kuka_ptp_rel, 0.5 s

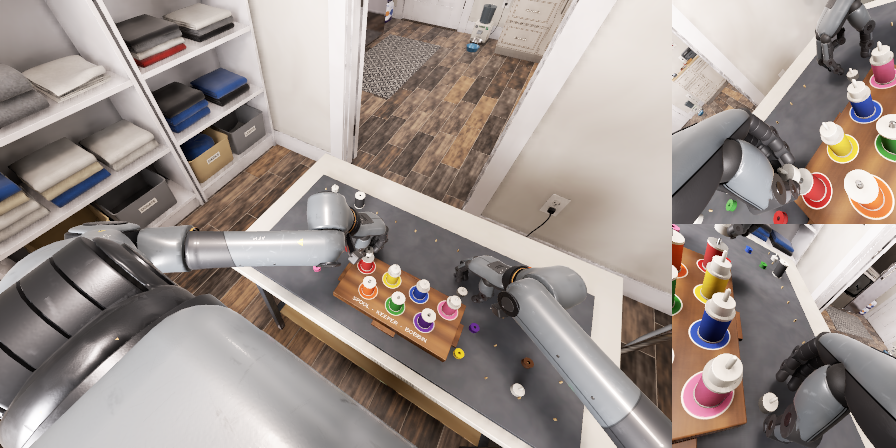R joints 28 38 -53 95 47 -46 -1, 551 -65 61, -1 0 -100, 61 79 -1, 40, tips 16 18 124, 26 75 125, 6 75 125, -13 40 67. L joints 4 58 -40 124 22 -51 37, 475 185 119, 0 -1 -100, -92 39 -1, 16, tips 17 -31 124, 25 -64 124, 6 -63 125, -14 -42 57. Torso joints 776. Camera 112 41 723, 50 34 -80, 55 -83 0

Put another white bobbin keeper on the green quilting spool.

R: PTP_REL {A1 0.21, A2 -2.18, A3 -1.04, A4 -4.02, A5 -0.25, A6 2.13, A7 -1.33}
R: GRIP(30.0)
R: SET_thumb({thumb_x 0.7, thumb_y 6.5, thumb_z -0.5})
R: SET_index({index_x -0.6, index_y -4.6, index_z -0.5})
R: SET_middle({middle_x 0.0, middle_y -4.3, middle_z -0.7})
L: PTP_REL {A1 -0.22, A2 -0.88, A3 -0.58, A4 -1.31, A5 -0.92, A6 0.86, A7 -0.21}
L: GRIP(1.6)
